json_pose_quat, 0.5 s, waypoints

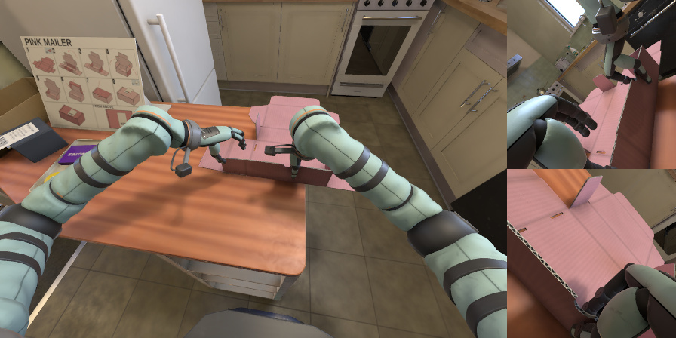R 537 -36 839, -21 1 -98, 98 -3 -21, 0, tips 13 22 103, 17 31 101, 4 32 101. L 527 130 901, 20 -23 -95, -64 70 -31, 49, tips 13 -9 104, 17 -70 105, 3 -70 105. Base. Head 9 38. Camera 199 14 1263, 61 12 -78, 14 -99 -3
{"right": {"position": [0.537, -0.036, 0.839], "rotation": [0.075, -0.715, -0.691, 0.072], "gripper": 0.000, "thumb": [0.013, 0.022, 0.103], "index": [0.017, 0.031, 0.101], "middle": [0.004, 0.032, 0.101]}, "left": {"position": [0.527, 0.130, 0.901], "rotation": [0.054, -0.358, 0.921, -0.146], "gripper": 0.049, "thumb": [0.013, -0.009, 0.104], "index": [0.017, -0.070, 0.105], "middle": [0.003, -0.070, 0.105]}, "base": [0.000, 0.000, 0.000], "head": [0.149, 0.663]}

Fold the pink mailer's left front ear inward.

{"right": {"position": [0.540, -0.038, 0.826], "rotation": [0.077, -0.710, -0.696, 0.076], "thumb": [0.017, 0.053, 0.090], "index": [0.014, 0.017, 0.091], "middle": [0.005, 0.027, 0.098]}, "left": {"position": [0.551, 0.130, 0.857], "rotation": [0.053, -0.352, 0.923, -0.146], "thumb": [0.013, -0.008, 0.105]}}
